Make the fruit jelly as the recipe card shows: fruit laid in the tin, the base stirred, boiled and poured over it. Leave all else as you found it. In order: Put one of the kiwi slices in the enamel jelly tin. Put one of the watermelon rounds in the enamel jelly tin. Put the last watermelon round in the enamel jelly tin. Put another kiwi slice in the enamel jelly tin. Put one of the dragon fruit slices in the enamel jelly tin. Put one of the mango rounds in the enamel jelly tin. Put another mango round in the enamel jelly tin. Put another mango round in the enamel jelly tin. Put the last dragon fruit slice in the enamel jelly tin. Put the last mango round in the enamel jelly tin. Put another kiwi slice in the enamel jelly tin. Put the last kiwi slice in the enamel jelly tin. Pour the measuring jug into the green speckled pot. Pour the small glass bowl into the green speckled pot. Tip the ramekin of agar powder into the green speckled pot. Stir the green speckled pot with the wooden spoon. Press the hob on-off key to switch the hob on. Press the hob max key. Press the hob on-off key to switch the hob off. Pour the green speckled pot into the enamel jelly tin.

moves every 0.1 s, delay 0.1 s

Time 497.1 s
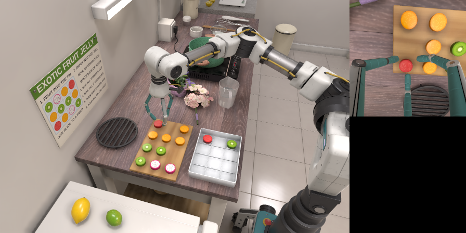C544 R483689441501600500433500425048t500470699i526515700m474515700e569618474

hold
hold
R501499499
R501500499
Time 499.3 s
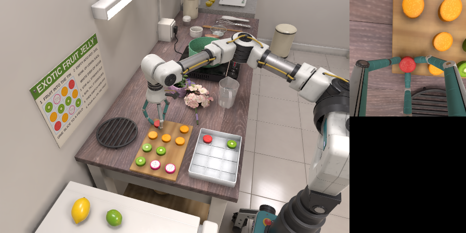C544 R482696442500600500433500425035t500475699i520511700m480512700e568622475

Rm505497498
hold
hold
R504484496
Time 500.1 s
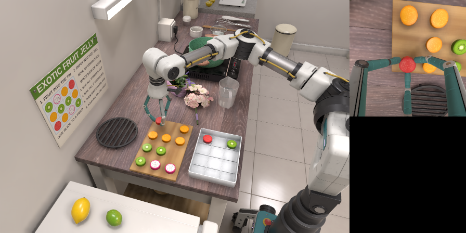C544 R487686437500600498434499425034t500475699i520511700m480511700e571616476

R543490458494496497500
R545496457493496497500
R546499456493496496500
R545499456494496496500e509500509
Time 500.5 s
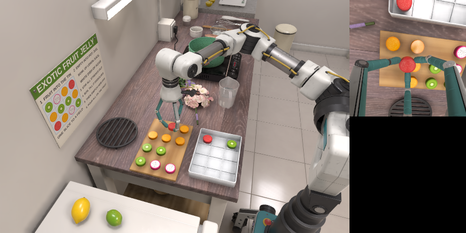C544 R502683423503600491438495422034t500475699i520511700m480511700e576615481

R545499455494496496500e507500507
R545499456493497497500e507501507
R545500456493497497500e506503507
R545500456493496497500e504503505
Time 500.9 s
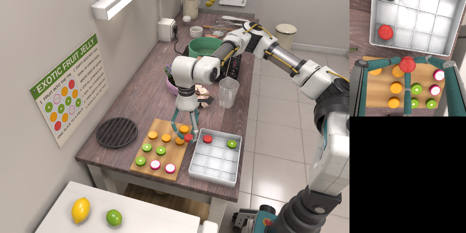C544 R518683407507598484441491420034t500475699i520511700m480511700e578614483

R545499456493496497500e502501502
R545499456493496496500
R545499456493497496500
R545502456493496497500
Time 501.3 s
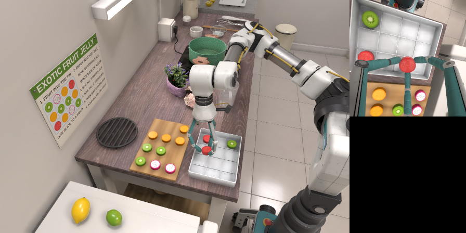C544 R534683391512597477444487418034t500475699i520511700m480511700e578614483

R542506457494497497500
R533517465496497498500e492510495
R521528474e492513497
R511532484
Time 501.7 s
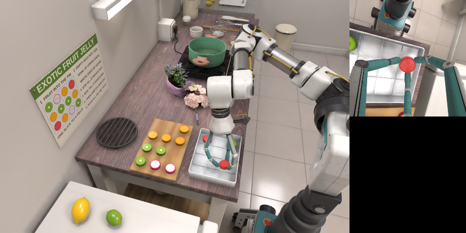C544 R546688379515595472446484417034t500475699i520511700m480511700e575617481

R506527490499500499500
R503515494
R502506496
R501501498
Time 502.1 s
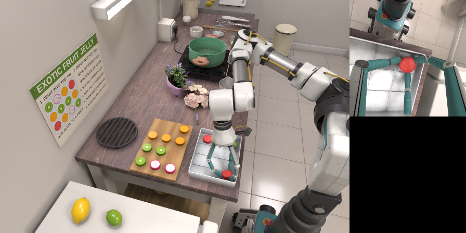C544 R548695376516594471446484417034t500475699i520511700m480511700e573621480

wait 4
R500499499
hold
hold
R500500499t500502499i498498499m502498499
Rt500499500i500500501m500500501
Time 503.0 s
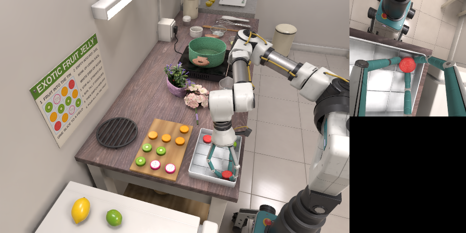C544 R548695376516594471446484417035t500475699i520511700m480511700e573621480

Ri501501500m499501500
R500496500t500498500i501501500m499501500
R498483504t500498500i502501499m498501499
R493469509500499501500t500497500i503501500m498501500
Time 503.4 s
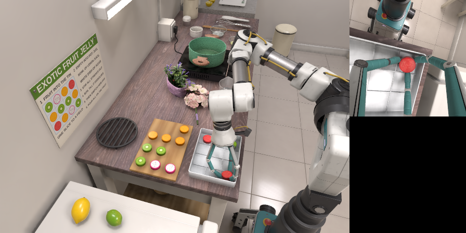C544 R548694377516594471446484417038t500473699i522512700m478512700e574621480

R479463515502495503500t500497500i505503500m495503500
R464467519505491504500e499482494
R450478521507487506500
R443489522508484507500t500499501
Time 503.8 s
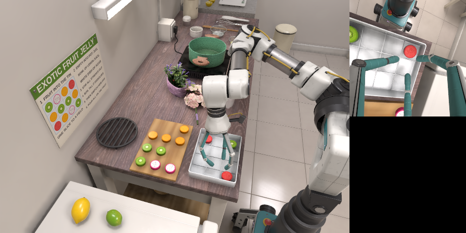C544 R534683385513597478457486411048t500470699i527515700m473515700e574615479

R440496522509482508500
R439499522509481508500e482501478
R438499522510481509500e482499476
R439499522510482509500e484499477
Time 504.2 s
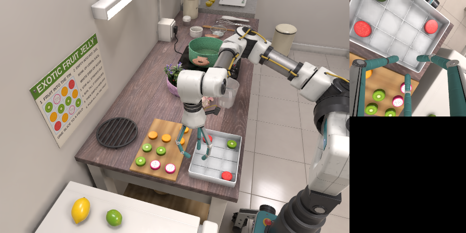C544 R515683393509599489477491403049t500469700i527515700m473515700e567615471

R439503523509483509500e483504477
R441508522508485508500e485506479
R448517520505490506500
R457522516503494504500
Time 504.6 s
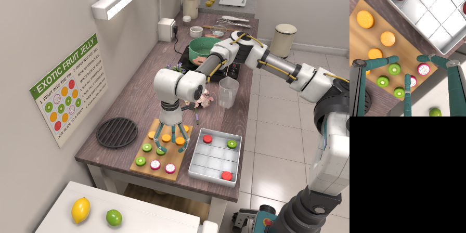C544 R493685401502600499495499400049t500469700i527515700m473515700e561616463

R473517510
hold
R497501500501500501500
hold
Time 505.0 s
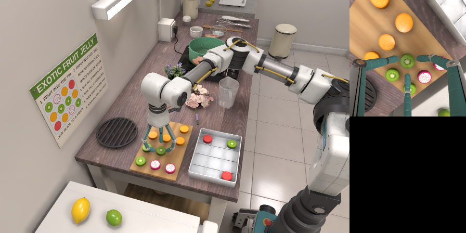C544 R486690404500600500497500400049t500469700i527515700m473515700e559620460

hold
R501506499
R502512499
R502515499
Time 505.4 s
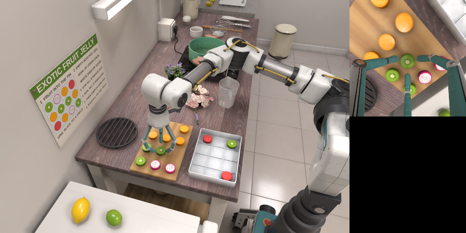C544 R486692404500600500497500400049t500469700i527515700m473515700e559621461

R501513499
R501507498
R501503498
hold
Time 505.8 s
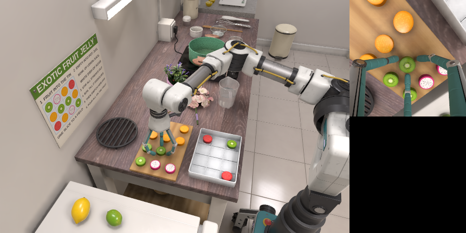C544 R486695404500600500497500400049t500469700i527515700m473515700e559623461

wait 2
Rt500506500i495498500m505498500
R501499499
Rt500506500i495497500m505497500
Rt500506500i495497500m504497500
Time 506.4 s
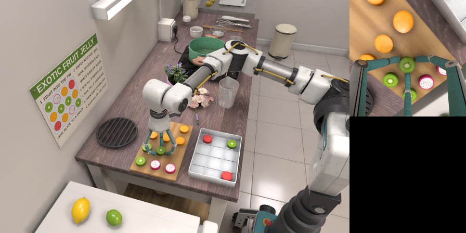C544 R487696404500600500497500400039t500475700i523513700m477513700e559623461

Rt500506500i495497500m505497500
Rt500502499i498499499m502499499
Rt500505498i494496498m506496498
hold
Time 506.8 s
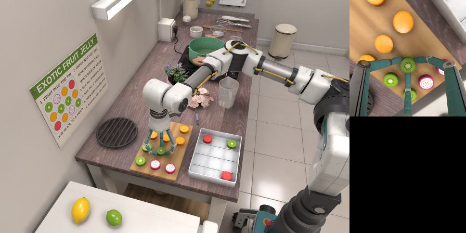C544 R487696404500600500497500400035t500477700i521512700m479513700e559623461

hold
hold
R504485497
R509472495500500501500e505485503
R522463489498500504500e513479514
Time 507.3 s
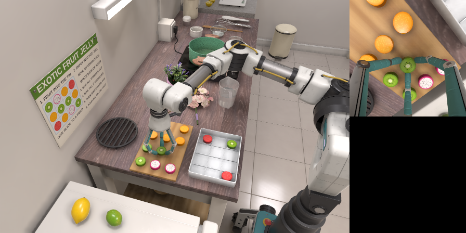C544 R487692404500600500497500400034t500477699i520512700m479512700e560621461

R537467483496500507500e520480525
R550479479495500509500
R557490476494500511500
R559497474493500511500
